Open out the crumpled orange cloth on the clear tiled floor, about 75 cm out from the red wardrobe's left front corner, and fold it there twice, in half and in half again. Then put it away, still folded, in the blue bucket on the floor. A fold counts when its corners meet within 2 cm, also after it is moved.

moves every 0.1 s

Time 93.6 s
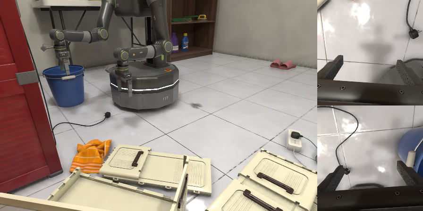C525 R357584551500600500439500579110e403534608 L454606515500600500439500579110e510548561

R500499501 L500499500500500500460
R496496500 L498500497500505500460
R490491500499500499500 L496500493500514500460
R483485500 L492500487500524500500
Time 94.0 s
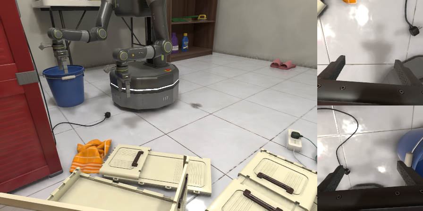C525 R354581551501600500439501579110e401533608 L452606513500600500451500587094e509548559

R476480500 L489500482500532500460
R477479499 L488501480500537500465
R482484500501500501500 L488501479499538500500
R490490500 L487501479499538500500
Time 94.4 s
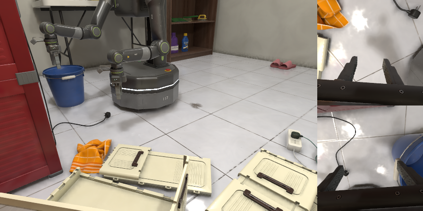C525 R345574551500600500439500579110e392529607 L447607504500600500505500600052e504548550

R496496500 L487501479500539500500
L488501480500539500500
L488501479500539500500
L487500479500538501500
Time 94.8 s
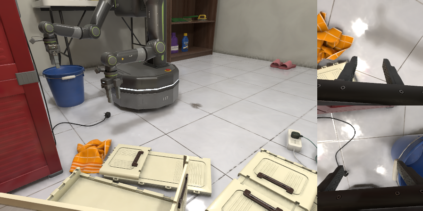C525 R345574551500600500439500579110e391529607 L441608494500600500560499580052e499547541

L487500479500538501500
L488501479499539500500
L488501479499539500500
L487501480500539500500
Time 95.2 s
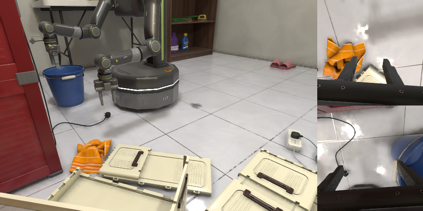C525 R345574551500600500439500579110e391529607 L436609485500600500594500534052e492544532

L487500480500538500500
L490500482499533500500
L493500487499525500500
L495499493500515501500
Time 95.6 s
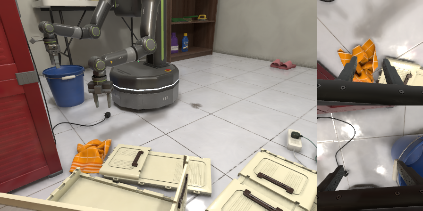C525 R345574551500600500439500579110e391529607 L432609478500600500599500490052e486541526

L498499497
L500499500500501500500
hold
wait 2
R500499501
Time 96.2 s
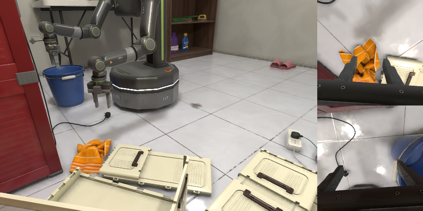C525 R345574551500600500439500579110e391529607 L431609478500600500599500487052e485541525

R500498501 L500498501
hold
R500499501
hold
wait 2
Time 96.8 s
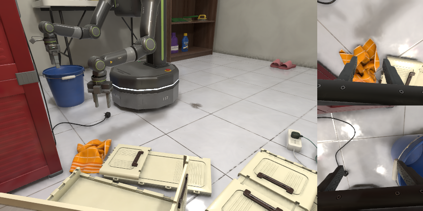C525 R345573551500600500439500579110e391529607 L431609478500600500599500487052e485541525

R500503501e499504500 L500503501e499504500
R500510501e499511500 L500510501e499511500
R501518501e499518500 L500517500e499518500
R501523500e499521500 L500522500e498521500
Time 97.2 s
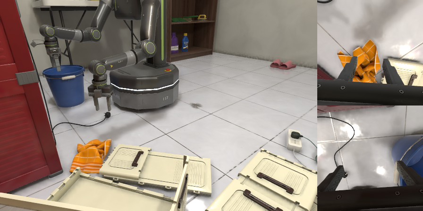C525 R345580551500600500439500579110e391533607 L431615478500600500599500487052e485545525

R500527500e499521500 L500526500e497521500
R500523500e499520500 L500523500e498520500
R500519501e499520500 L500519500e499520500
R500519501e499520500 L500519500e499520500
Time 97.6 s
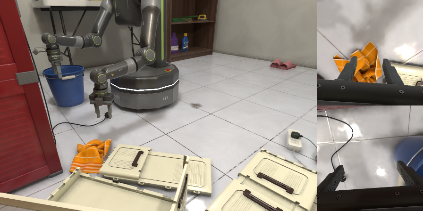C525 R345590551500600500439500579110e391543607 L431625478500600500599500487052e485555525

R500520501e499520500 L500520500e499520500
R500520500e499520500 L500520500e499520500
R500520500e499520500 L500519501e499521500
R500519500e499520500 L500518501e500521500
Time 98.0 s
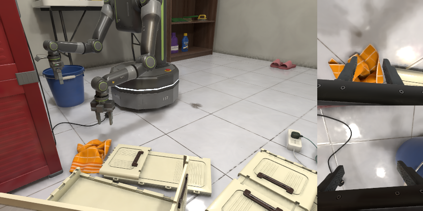C525 R345598551500600500439500579110e391552607 L431634478500600500599500487052e485564525

R500519501e499520500 L500518500e500521500
R500516501e499520500 L500516500e500521500
R501510501e499516499 L500510500e501516500
hold
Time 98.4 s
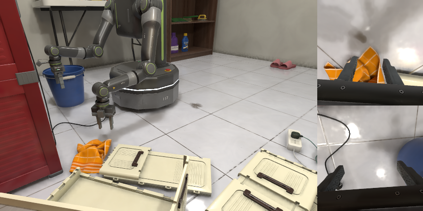C525 R345605551500600500439500579110e391561607 L431641478500600500599500487052e485573525

hold
hold
hold
R500500500
L500502500
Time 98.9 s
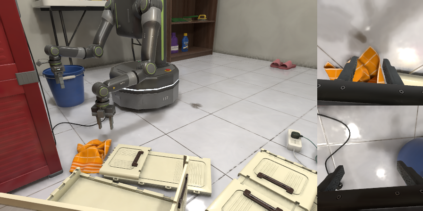C525 R345605551500600500439500579110e391561607 L431641478500600500599500487052e485573525

L500510500
L500519500
L500526500
L500528500
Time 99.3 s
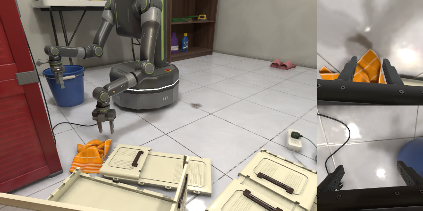C525 R345605551500600500439500579110e391561607 L431647478500600501599500487052e482572525

L500524500
L501517500
L500508500
hold
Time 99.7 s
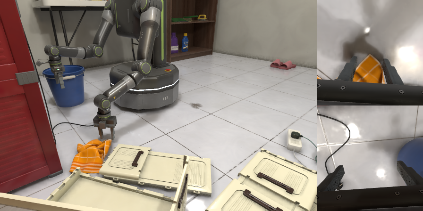C525 R345605551500600500439500579110e391561607 L431657478500600500599500487052e478571524

hold
hold
hold
L500501500
L500502500
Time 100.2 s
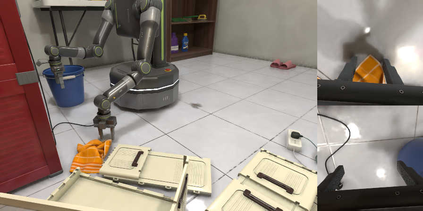C525 R345605551500600500439500579110e391561607 L431657478500600500599500487052e478571524

L500502500
L500502500
L500502500
L500501500
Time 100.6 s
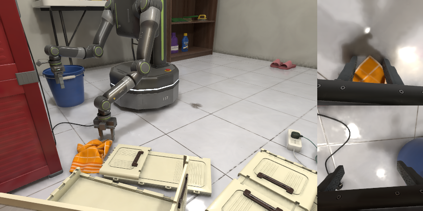C525 R345605551500600500439500579110e391561607 L431659478500600500599500487052e477571524

L500501500
L500502500
L500502500
L500503501
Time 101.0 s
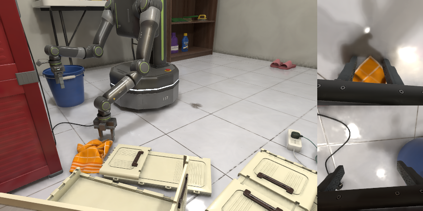C525 R345605551500600500439500579110e391561607 L431659477500600500599500487052e477571523

L500499500
hold
hold
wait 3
L501499501500500500460
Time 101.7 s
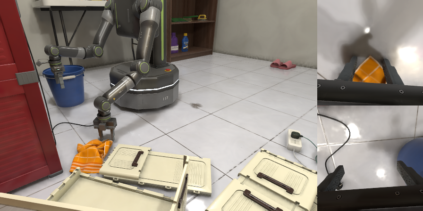C525 R345605551500600500439500579110e391561607 L431659477500600500599500487052e477571523

L501499501500500500460
L500499501499500500460
hold
hold
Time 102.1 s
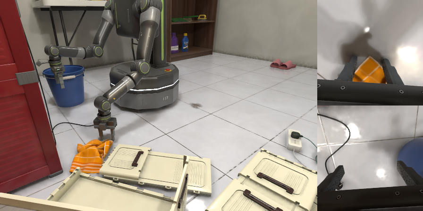C525 R345605551500600500439500579110e391561607 L431659478500600499599499487052e477571524

hold
L500499500500500500460
L500499500500500500490
L500499500500500500490
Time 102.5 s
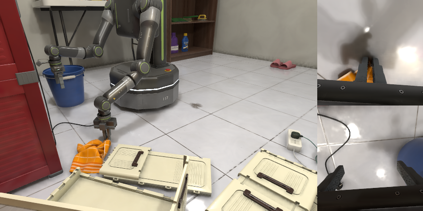C525 R345605551500600500439500579110e391561607 L431659478501600500599499487010e477571524

L500499500500500501495
L500499500500500501495
L500500500500500500500
hold
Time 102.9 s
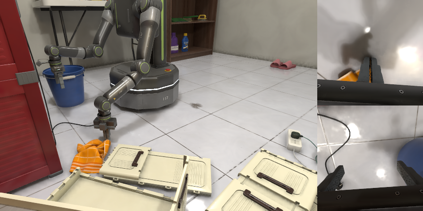C525 R345605551500600500439500579110e391561607 L431659478500600500599500488003e477571524

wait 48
L500498500
hold
hold
hold
hold
hold
L500498500
hold
hold
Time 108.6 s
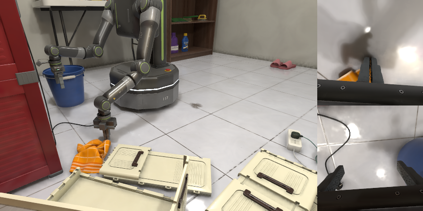C525 R345605551500600500439500579110e391561607 L431659478500600500599500487003e477571524

L499487498500498500500
L498473495500496500500
L496458493500494500500
L496448492500492500500
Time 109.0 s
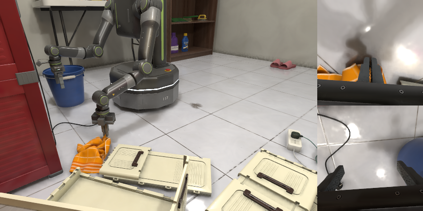C525 R345605551500600500439500579110e391561607 L430651476500600500600500492003e481571524

L495441492500490501500
L495439496500489502500
L497438500501488503500
L498439506502486505500
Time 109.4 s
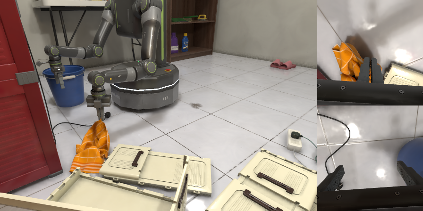C525 R345605551500600500439500579110e391561607 L428625474497600499600503507003e487570520

L499439511503485507500
L500439514503484507500
L501439515503484507500
L501439516504485508500
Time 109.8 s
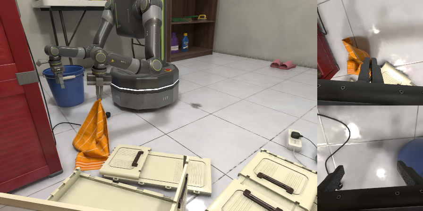C525 R345605551500600500439500579110e391561607 L428596479486599501594513532003e494567514

L500439517504485510500
L500440517504484510500
L500440517505484510500
L499439517505484510500
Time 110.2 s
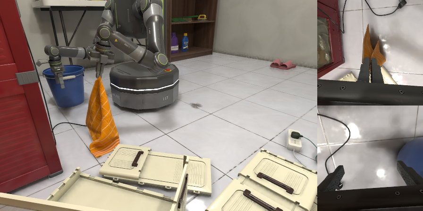C525 R345605551500600500439500579110e391561607 L428570486471596501581524554003e502558503

L499439518505484510500
L499440518506485511500
L498440518506485511500
L498439519506485510500
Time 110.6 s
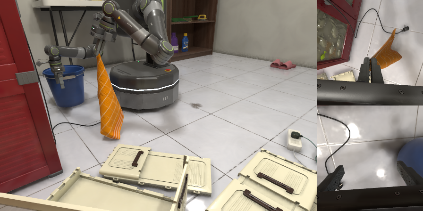C525 R345605551500600500439500579110e391561607 L428547493459591499565530570003e507541489

L497440519506485510500
L497444517506485511500
L498456514505488509500
L499469510503492506500
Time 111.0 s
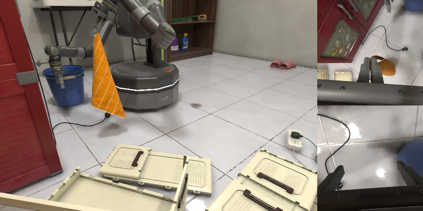C525 R345605551500600500439500579110e391561607 L428523500446584495542532585003e507522480

L499484505502496503500
hold
L500499501
L500499501
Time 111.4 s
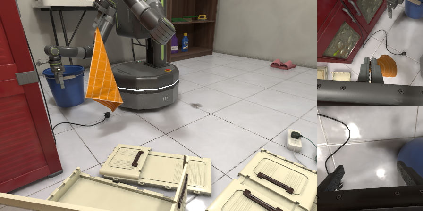C525 R345605551500600500439500579110e391561607 L427517502443582495537531588003e507519478

hold
hold
hold
hold
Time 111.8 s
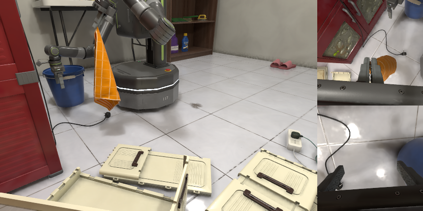C525 R345605551500600500439500579110e391561607 L427517502443582495537531588003e507519478

hold
hold
hold
hold
